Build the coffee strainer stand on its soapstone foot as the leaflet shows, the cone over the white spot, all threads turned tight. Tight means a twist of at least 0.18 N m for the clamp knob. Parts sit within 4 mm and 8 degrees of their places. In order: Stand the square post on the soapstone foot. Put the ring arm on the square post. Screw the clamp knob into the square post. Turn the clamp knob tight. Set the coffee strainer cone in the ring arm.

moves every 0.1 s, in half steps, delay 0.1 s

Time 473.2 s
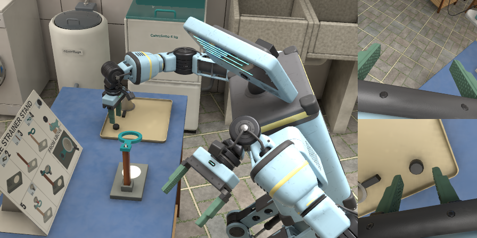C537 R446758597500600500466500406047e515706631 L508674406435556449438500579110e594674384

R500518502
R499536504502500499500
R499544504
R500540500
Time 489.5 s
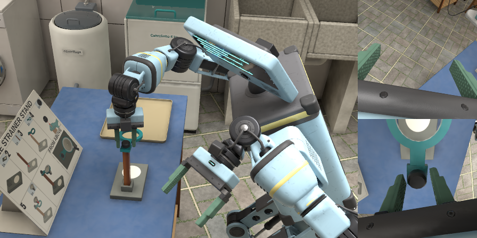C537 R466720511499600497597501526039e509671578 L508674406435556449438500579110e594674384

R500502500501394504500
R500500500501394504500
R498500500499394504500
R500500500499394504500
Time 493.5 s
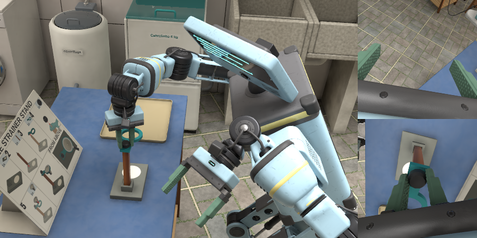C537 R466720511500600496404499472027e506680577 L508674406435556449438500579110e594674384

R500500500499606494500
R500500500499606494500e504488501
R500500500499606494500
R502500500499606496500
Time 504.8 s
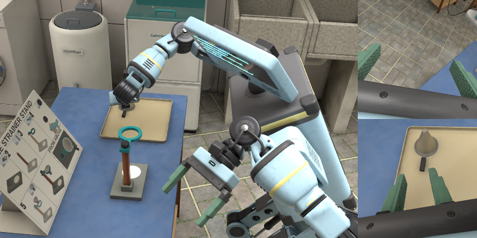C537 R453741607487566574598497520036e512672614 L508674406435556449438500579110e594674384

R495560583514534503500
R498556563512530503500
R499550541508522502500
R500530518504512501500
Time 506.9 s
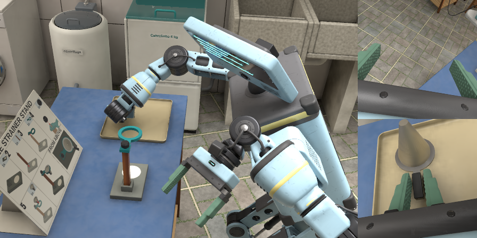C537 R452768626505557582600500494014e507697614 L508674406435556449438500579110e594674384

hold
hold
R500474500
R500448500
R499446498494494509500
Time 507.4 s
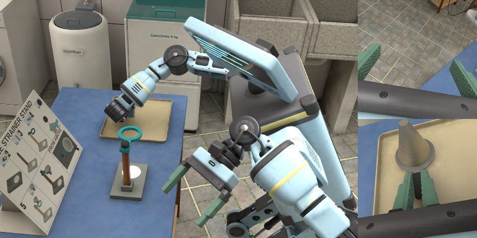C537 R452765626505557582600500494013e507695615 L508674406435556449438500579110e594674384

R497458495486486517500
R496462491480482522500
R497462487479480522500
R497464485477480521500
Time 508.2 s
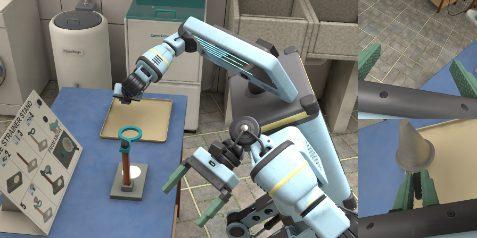C537 R452748621469573561595528514013e521681637 L508674406435556449438500579110e594674384

R502464474474478516500
R504466472474478515500
R505464470474478515500
R507466471473480512500
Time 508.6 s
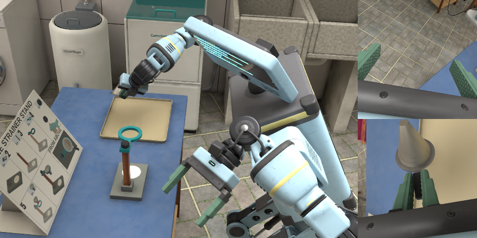C537 R452740615451578539587543523013e531679648 L508674406435556449438500579110e594674384

R507466469471478512500
R508464467471478512500
R510464465471480510500
R511466463470480507500e537502525
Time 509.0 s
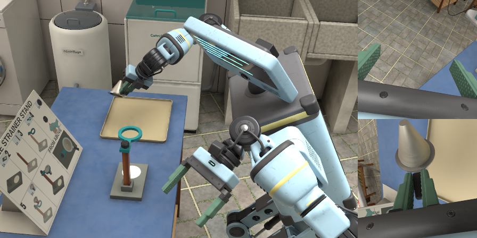C537 R454732608440579513579556525013e540681656 L508674406435556449438500579110e594674384

R513466462468480507500
R515466460468480507500
R516466458468480505500
R516468458467482503500
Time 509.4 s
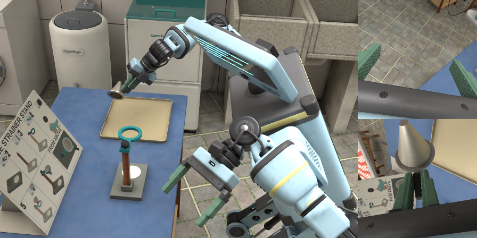C537 R456724599435575485572566522013e548682661 L508674406435556449438500579110e594674384

R516468458467484503500
R518468457465486502500
R518468457465486500500
R518470457465488500500
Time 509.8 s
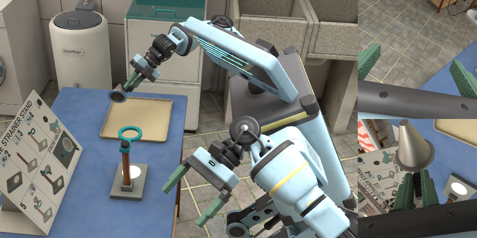C537 R460717590437566459568572512013e552685664 L508674406435556449438500579110e594674384

R519470455463490500500
R521472454462490497500e507508504
R521472455464492498500
R519474455464494498500
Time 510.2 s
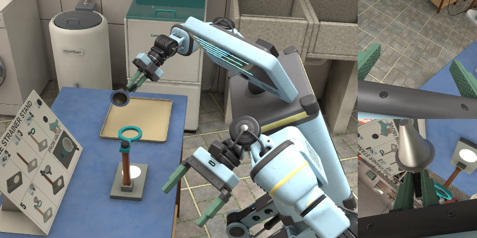C537 R464711580442552437569573497013e554688665 L508674406435556449438500579110e594674384

R519476455462496497500
R521478455462498497500
R521480455462500497500
R519480455461500499500
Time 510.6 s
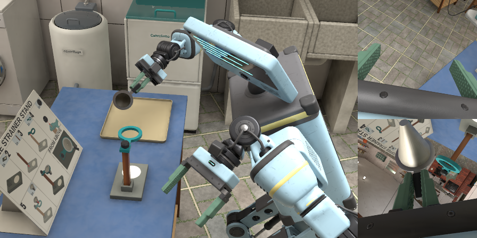C537 R469705569445531423570567476013e554691665 L508674406435556449438500579110e594674384

R516482457465502500500e493488496 Le498500500
R514488464472502498500e492454490 Le500500500
R513492472478502499500e493438488
R509494479482502500500e489450485
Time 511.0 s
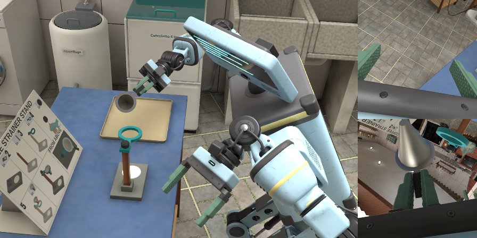C537 R472702561444514418570559461013e553687664 L508674406435556449438500578110e594674384

R508494483482504500500e489470487
R512494474476506498500e480490487
R512492466467508501500e466514486
R513494462465510502500e457530484
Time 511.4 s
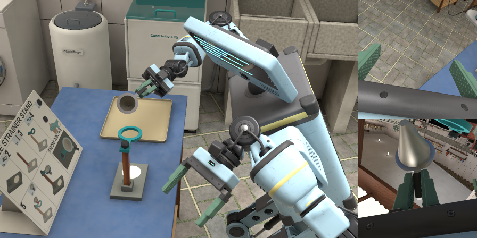C537 R474700556441501419569552450013e550680661 L508674406435556449438500579110e594674384

R512498464463510502500e450528476
R514500466463512502500e445528471
R514500466465512502500e439534463
R512502468464514504500e433538452
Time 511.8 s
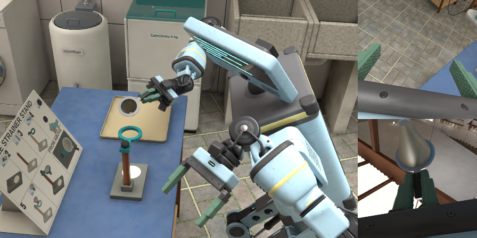C537 R477699547434476429563534430013e536688654 L508674406435556449438500579110e594674384

R509508469464514504500
R509510471466516504500
R508512473466516506500
R507516477465518508500e445572428
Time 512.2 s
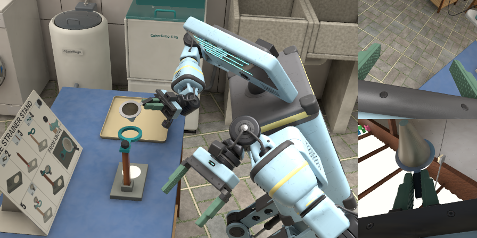C537 R479701541429460443555519419013e525696645 L508674406435556449438500578110e594674384

R503520480468518507500e454568424
R499526485472516508500
R496532491478514507500
R499538498487508503500
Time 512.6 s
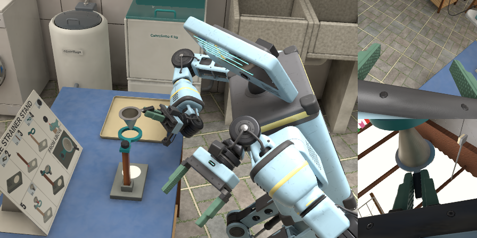C537 R480706537425443466542499409013e514715627 L508674406435556449438500578110e594674384

R500544498e500530484
R500530500
hold
R500502500
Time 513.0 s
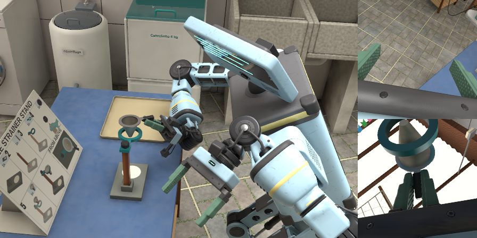C537 R480713536425441469540496409013e514719625 L508674406435556449438500578110e594674384

hold
R500502500
R500518498
R501536496
R501542496
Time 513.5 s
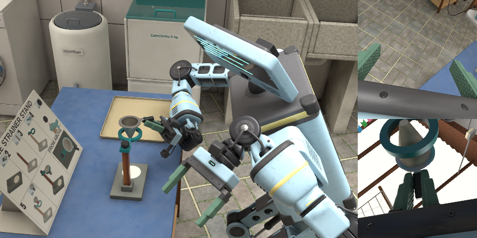C537 R480715536425441469540496409013e515720625 L508674406435556449438500579110e594674384

R501538496e501518488
R500530498e498512489
R500522498
R500512500
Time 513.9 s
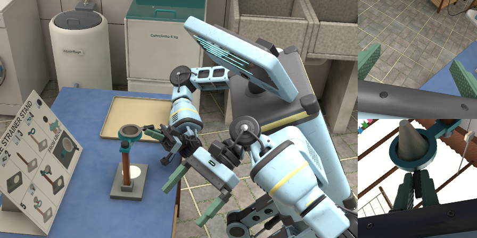C537 R480723535425441469540496409013e515725623 L508674406435556449438500579110e594674384

hold
hold
R498502500502502499537
hold
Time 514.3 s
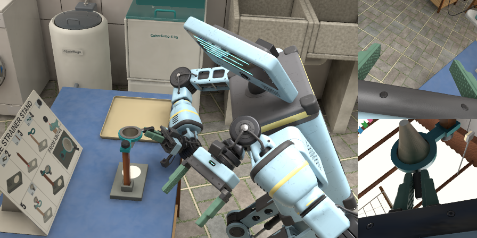C537 R480724535425441469540496409013e515726623 L508674406435556449438500578110e594674384

R500500500500500500500
hold
R500500500
hold
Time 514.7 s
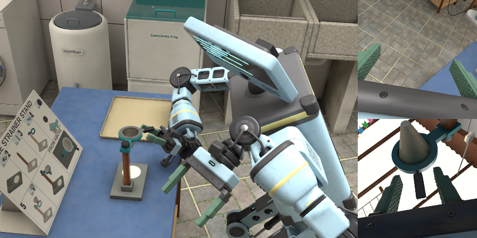C537 R480725535425442469540497408050e515726623 L508674406435556449438500579110e594674384

R502500500
R522496509
R549494520
R562492527e524518530
R563490529e531522536
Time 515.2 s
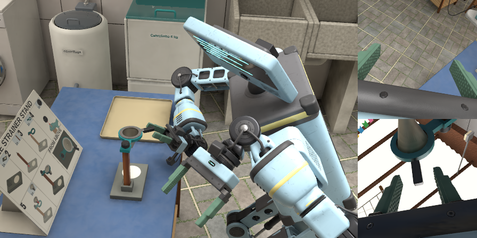C537 R487724538425442469540497408050e517727625 L508674406435556449438500579110e594674384

R552492541e530508546
R532494557501500502500e533488561
R500496578e540466575
R474498593e550452586
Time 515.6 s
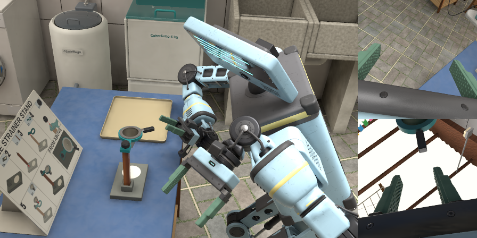C537 R495722551425442469540498408050e526726640 L508674406435556449438500579110e594674384

R468500585e547454571
R472500567498500500500
R481500539
R493500513
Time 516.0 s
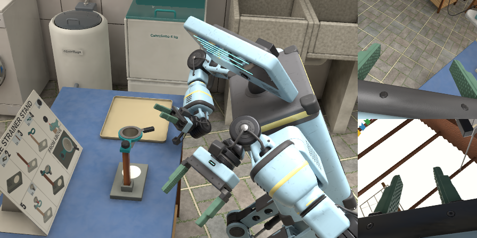C537 R490722566425442469540497408050e534719650 L508674406435556449438500579110e594674384

hold
R500500500
hold
hold
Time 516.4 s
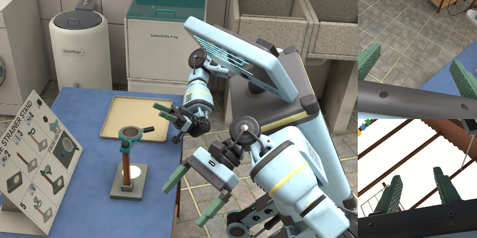C537 R489722566425442469540497408050e535718651 L508674406435556449438500579110e594674384

hold
hold
hold
hold
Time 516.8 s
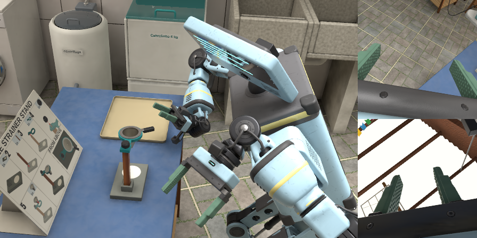C537 R489722566425442469540497408050e535718651 L508674406435556449438500579110e594674384

done
